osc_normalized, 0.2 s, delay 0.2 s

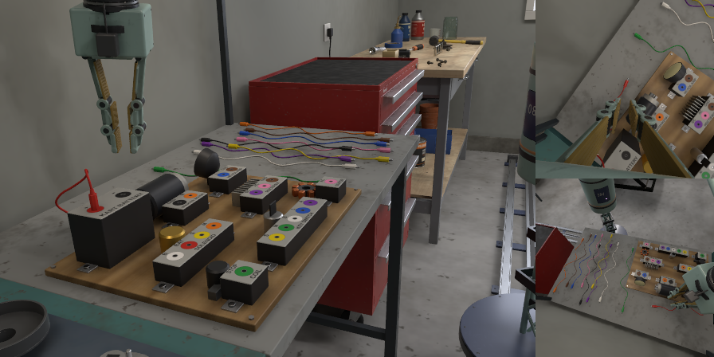R 1104 85 156, 6 -14 -99, -99 15 -8, 22. Base. Camera 1008 1030 397, -17 -92 -34, -98 20 -5

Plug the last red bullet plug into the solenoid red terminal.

[-0.007, -0.140, -0.089, 0.073, 0.012, -0.115, 0.75, 0.000, 0.000, 0.000]
